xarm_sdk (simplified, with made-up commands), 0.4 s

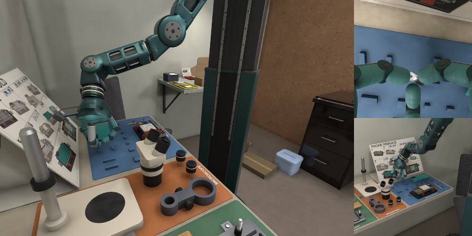R 448 -256 848, 0 0 -100, -79 -61 0, 12, tips 0 -13 136, 13 8 136, -13 8 137. Base. Camera 769 213 1160, -80 -46 -38, -50 86 2
arm.set_servo_cartesian([448.0, -255.8, 848.3, -179.9, 0.0, -52.5])
arm.set_gripper_position(72)
arm.move_thumb(0.0, -12.8, 135.8)
arm.move_index(13.2, 7.6, 136.3)
arm.move_middle(-13.5, 7.8, 136.8)
base.move(0.0, 0.0, 0.0)

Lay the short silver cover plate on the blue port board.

arm.set_servo_cartesian([366.2, -257.2, 849.2, -180.4, 0.3, -45.1])
arm.set_gripper_position(49)
arm.move_thumb(0.0, -13.3, 135.5)
arm.move_index(10.8, 6.4, 134.6)
arm.move_middle(-10.6, 5.9, 135.1)
